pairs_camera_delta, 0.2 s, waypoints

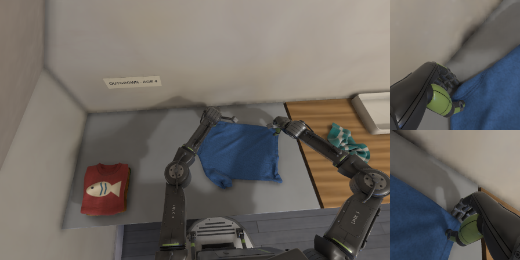R 433 2 1016, 0 48 88, 16 -86 48, 31, tips 15 24 125, 21 70 126, 4 70 125, -12 70 122, -28 72 109. L 110 -49 1038, 0 50 87, -18 85 -49, 36, tips 15 -21 124, 21 -72 126, 4 -72 125, -12 -72 122, -28 -75 110. Base. Camera 920, 0 -46 -89

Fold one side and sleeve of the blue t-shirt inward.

R: position x=+0 y=+2 z=+3 grip=+1 thumb thumb_x=+0 thumb_y=+0 thumb_z=+0 index index_x=+0 index_y=+0 index_z=+0 middle middle_x=+0 middle_y=-1 middle_z=+0 ring ring_x=+0 ring_y=+0 ring_z=+0 little little_x=+0 little_y=+0 little_z=+0 | L: position x=+0 y=+1 z=+3 grip=+1 thumb thumb_x=+0 thumb_y=+0 thumb_z=+0 index index_x=+0 index_y=+0 index_z=+0 middle middle_x=+0 middle_y=-1 middle_z=+0 ring ring_x=+0 ring_y=+0 ring_z=+0 little little_x=+0 little_y=+0 little_z=+0 | base forward=+0 left=+0 turn_left=+0.0
